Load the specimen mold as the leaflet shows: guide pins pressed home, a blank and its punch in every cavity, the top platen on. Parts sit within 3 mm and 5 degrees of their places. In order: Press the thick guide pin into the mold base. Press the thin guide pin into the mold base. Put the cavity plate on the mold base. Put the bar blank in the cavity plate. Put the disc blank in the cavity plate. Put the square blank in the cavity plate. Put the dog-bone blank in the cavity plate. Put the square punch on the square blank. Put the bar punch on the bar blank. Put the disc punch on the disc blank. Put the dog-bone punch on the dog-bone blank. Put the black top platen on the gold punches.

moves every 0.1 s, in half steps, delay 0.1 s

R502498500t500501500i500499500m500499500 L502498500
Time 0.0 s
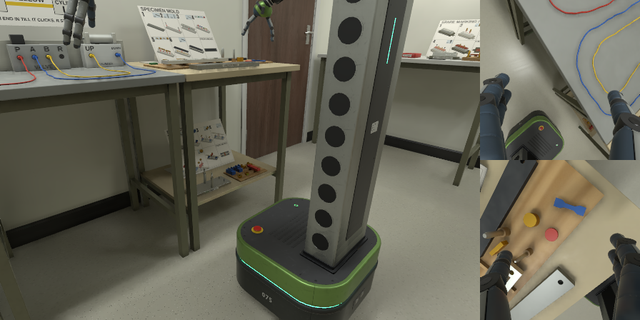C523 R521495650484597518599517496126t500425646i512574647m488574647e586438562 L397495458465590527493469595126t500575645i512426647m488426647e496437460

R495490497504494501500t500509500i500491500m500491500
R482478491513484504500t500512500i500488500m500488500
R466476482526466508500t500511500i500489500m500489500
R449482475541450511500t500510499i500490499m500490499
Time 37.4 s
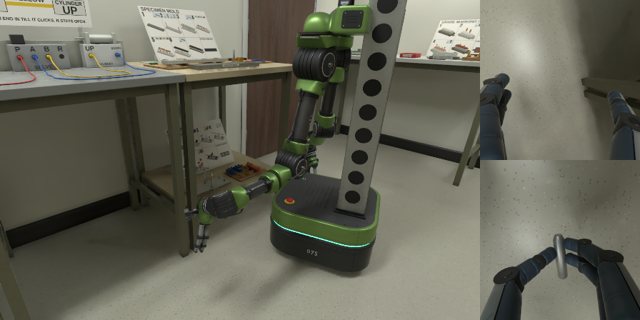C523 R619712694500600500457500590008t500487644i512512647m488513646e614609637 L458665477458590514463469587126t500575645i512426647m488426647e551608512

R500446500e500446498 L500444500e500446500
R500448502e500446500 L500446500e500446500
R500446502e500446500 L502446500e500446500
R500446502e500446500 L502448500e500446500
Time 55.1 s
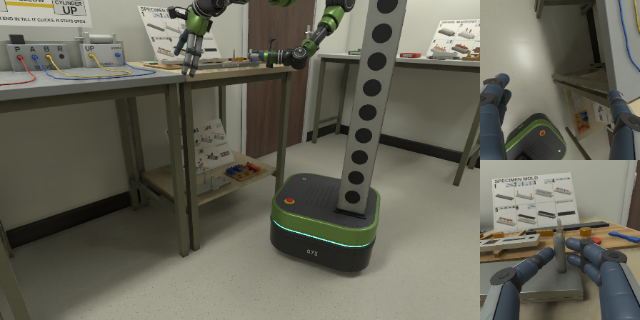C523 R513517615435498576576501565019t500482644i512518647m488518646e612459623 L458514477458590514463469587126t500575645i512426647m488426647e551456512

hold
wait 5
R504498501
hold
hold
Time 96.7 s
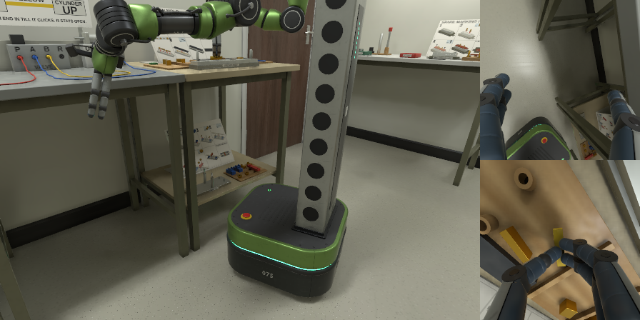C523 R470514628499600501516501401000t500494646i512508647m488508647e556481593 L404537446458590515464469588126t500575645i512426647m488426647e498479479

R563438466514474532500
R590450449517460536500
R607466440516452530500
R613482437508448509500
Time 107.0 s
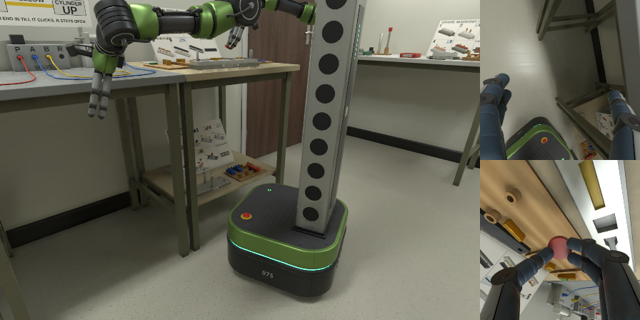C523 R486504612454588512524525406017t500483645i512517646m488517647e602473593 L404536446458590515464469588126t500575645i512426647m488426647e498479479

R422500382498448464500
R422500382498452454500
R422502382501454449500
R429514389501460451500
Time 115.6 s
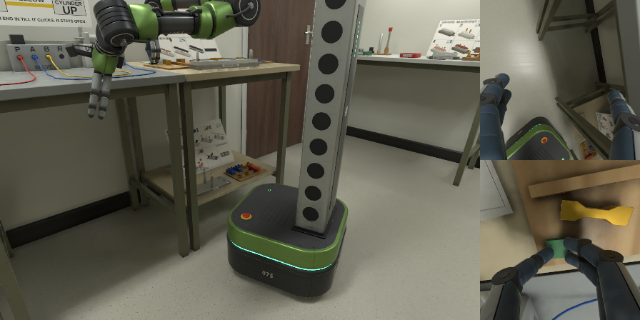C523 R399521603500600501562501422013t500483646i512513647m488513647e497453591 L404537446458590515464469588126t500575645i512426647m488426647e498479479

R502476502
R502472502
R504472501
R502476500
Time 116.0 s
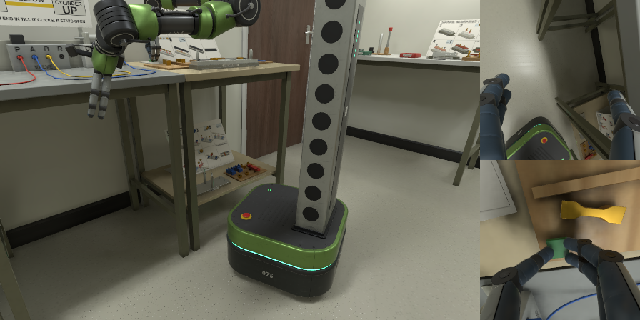C523 R399518603499600501562501422013t500483646i512513647m488513647e497453591 L404537446458590515464469588126t500575645i512426647m488426647e498479479

hold
hold
hold
R504498501
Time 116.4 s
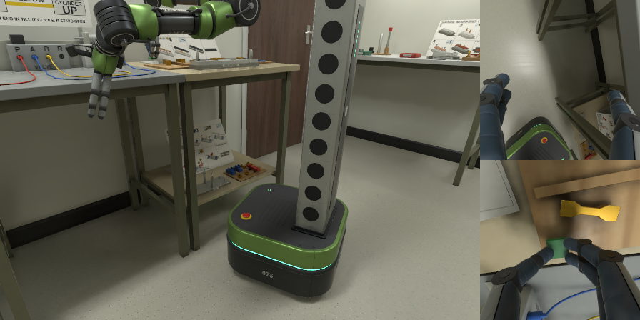C523 R399516603499600501562501422013t500483646i512513647m488513647e497454591 L404537446458590515464469588126t500575645i512426647m488426647e498479479

hold
hold
R508476501500500502500
R518454501501500506500
R542440498503498518500
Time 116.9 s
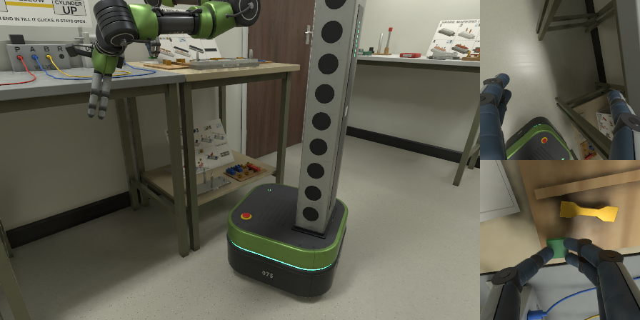C523 R400513603498600501562502422013t500483646i512513647m488513647e499455590 L404537446458590515464469588126t500575645i512426647m488426647e498479479

R571440497503500528500
R605454495503500540500
R629470495503500552500
R647486494504500554500
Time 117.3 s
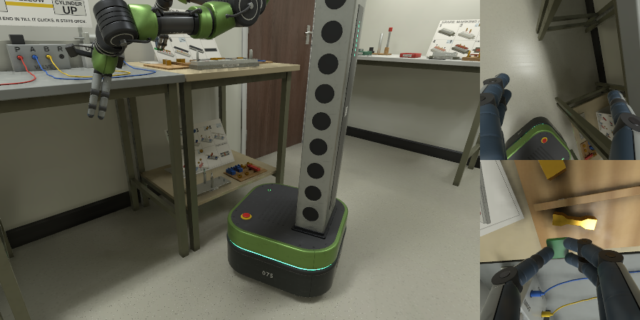C523 R410505603482598502561513422013t500483646i512513647m488513647e513466590 L404537446458590515464469588126t500575645i512426647m488426647e498479479

R653492493506500554500
R653494493506500544500
R653496493504500532500
R649498493503500514500
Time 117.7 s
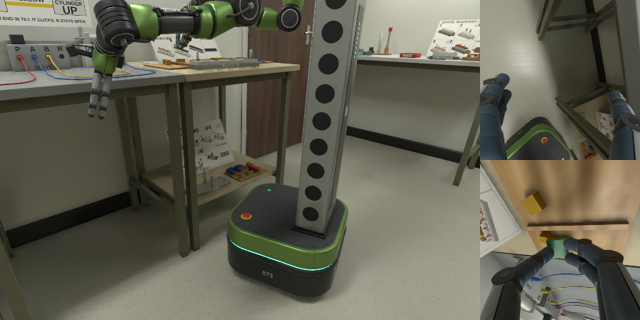C523 R437504601453588506554533423013t500483646i512513647m488513647e557481591 L404536446458590515464469588126t500575645i512426647m488426647e498479479

R647498494500500498500
R645498494499500482500
R645498494498500466500
R643500494498500454500
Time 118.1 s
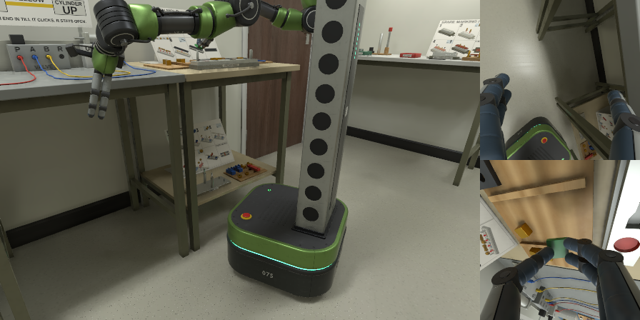C523 R461504600459591506556530423013t500483646i512513647m488513647e577480593 L404537446458590515464469588126t500575645i512426647m488426647e498479479

R641500493496500446500
R635512494496500446500
R627528493497500448500
R597544495497500460500
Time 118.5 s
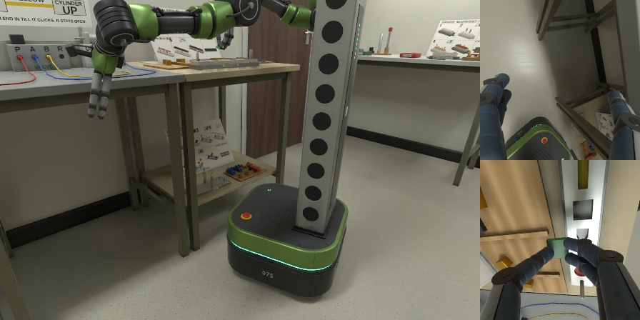C523 R481505599483598504561514422013t500483646i512513647m488513647e582479594 L404537446458590515464469588126t500575645i512426647m488426647e498479479

R562554497
R530546499
hold
hold
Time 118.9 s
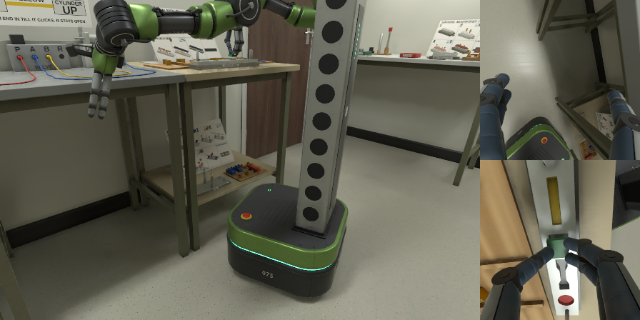C523 R491513599496600503562505422013t500483646i512513647m488513647e588478595 L404537446458590515464469588126t500575645i512426647m488426647e498479479

hold
hold
R500502502498500498500
R500506502
R500508502498500498500
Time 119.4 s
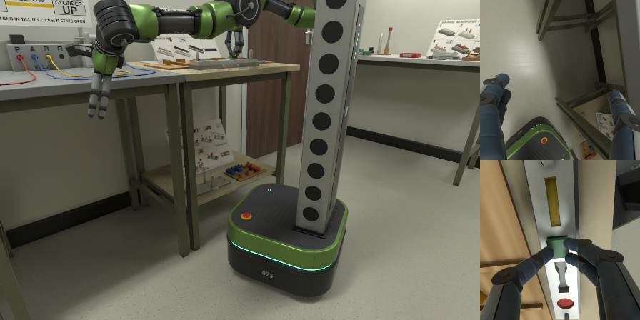C523 R491514599497600503562504422013t500483646i512513647m488513647e587478595 L404537446458590515464469588126t500575645i512426647m488426647e498479479

R500510500
R502508500
R502508500
R502508500
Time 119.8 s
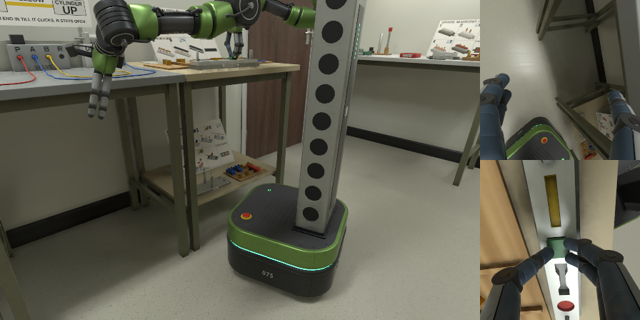C523 R491515599498600502562503422013t500483646i512513647m488513647e587478595 L404537446458590515464469588126t500575645i512426647m488426647e498479479

R502508502
hold
hold
hold
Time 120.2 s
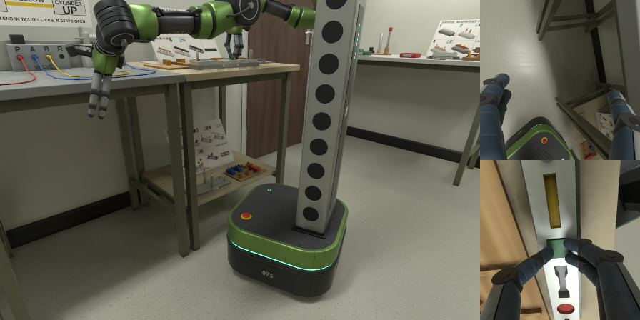C523 R491516599498600502563503422013t500483646i512513647m488514647e588478595 L404537446458590515464469588126t500575645i512426647m488426647e498479479

hold
Rt500508497i500494497m500495498
Rt500501499i500502499m500502499
Rt500495499i500507499m500507499
Rt500494500i500508500m500508500
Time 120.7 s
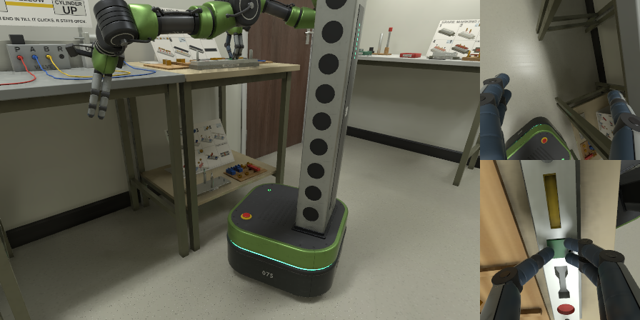C523 R491516599498600502562503422014t500484645i512515647m488515646e588478595 L404537446458590515464469588126t500575645i512426647m488426647e498479479

Ri500507500
Ri500503500m500503500
Rm500501500
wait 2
R502474502t500505500i500495500m500495500
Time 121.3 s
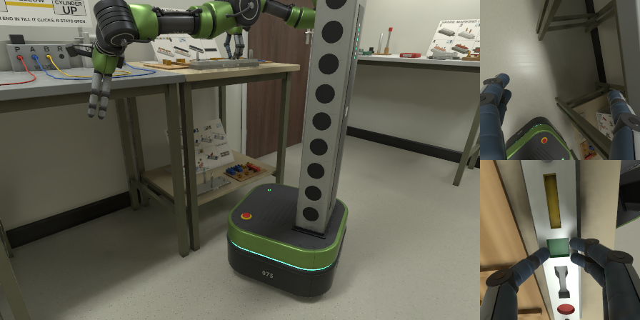C523 R491516599498600502562503422026t500478646i512521647m488521646e588478595 L404537446458590515464469588126t500575645i512426647m488426647e498479479

R505448505
R514420524500510500500t500505500i500495500
R525408550498522500500t500502500i500499500m500499500
R541420582498536500500t500505498i500496499m500496499
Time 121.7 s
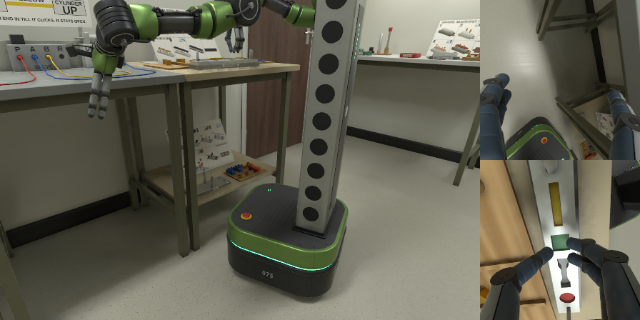C523 R493506602497600502559503419016t500483646i512516647m488517646e586478593 L404537446458590515464469588126t500575645i512426647m488426647e498479479

R554444606498548498500t500502500i500498500m500499500
R563468621500556498500t500506498i500495499m500496499
R566486630500564498500t500499501i500500501m500499501
R567494632500568498500
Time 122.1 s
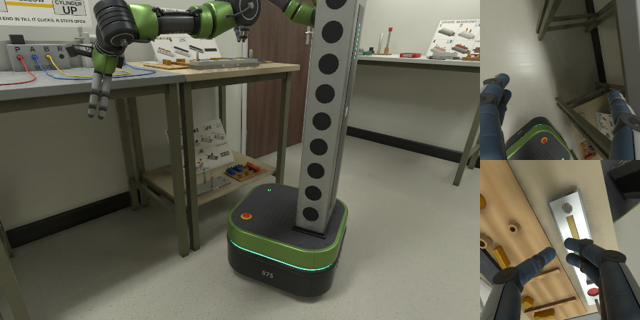C523 R501498621498600501533501406009t500487644i512513646m488514646e585478587 L404537446458590515464469588126t500575645i512426647m488426647e498479479

R567498634500570498500i500501500
R567500634502572498500
R567504634502570498500
R567510634502568498500
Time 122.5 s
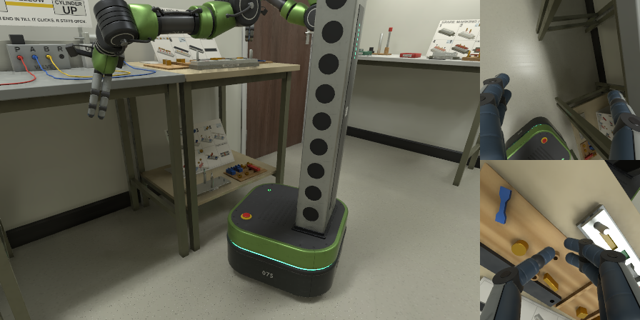C523 R512498642499600500493500400012t500485646i512514646m488514647e577480583 L404537446458590515464469588126t500575645i512426647m488426647e498479479

R566522630502562498500
R560546617502554498500
R550570599502546498500
R535582567502530498500
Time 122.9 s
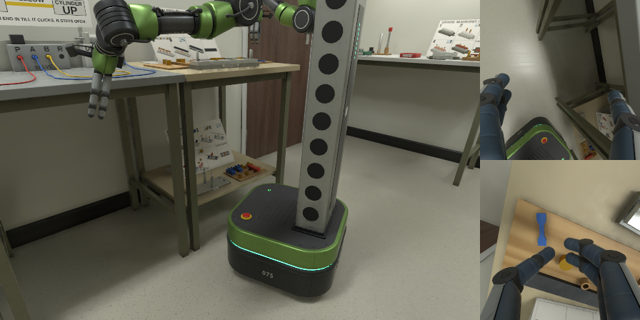C523 R521504662499600500462500407012t500485646i512514646m488514647e568481586 L404537446458590515464469588126t500575645i512426647m488426647e498479479

R521576537
R511552514
R505528505502502500500
hold
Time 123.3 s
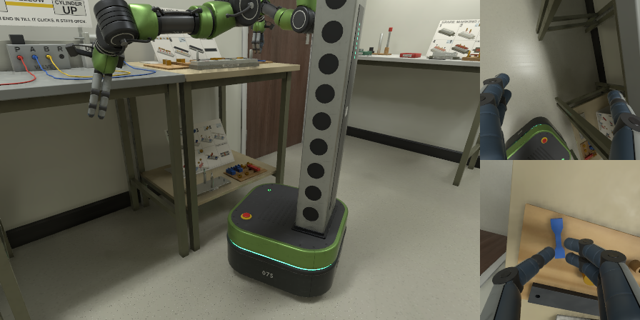C523 R524514667500600500456500410012t500485646i512514646m488514647e568481586 L404536446458590515464469588126t500575645i512426647m488426647e498479479

hold
hold
R502500500
R502504500
R504514501502502500500
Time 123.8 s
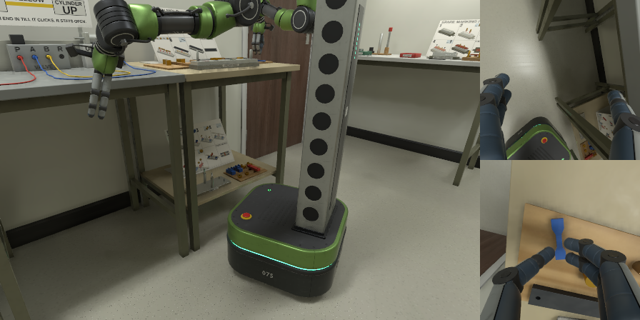C523 R523515667500600501456501410012t500485646i512514646m488514647e568481586 L404537446458590515464469588126t500575645i512426647m488426647e498479479

R504524501
R504532501
R502532500
R502530500
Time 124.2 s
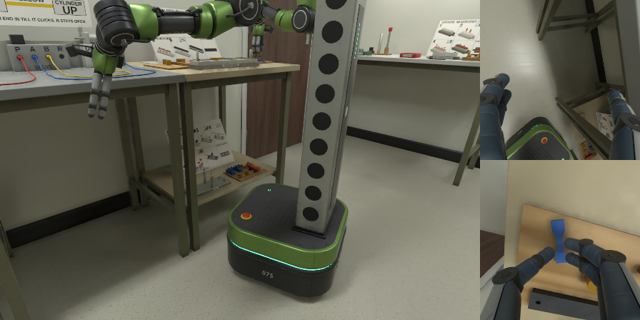C523 R524518667501600501455501411012t500485646i512514646m488514647e569481585 L404537446458590515464469588126t500575645i512426647m488426647e498479479

R502520500
R502512500
hold
hold
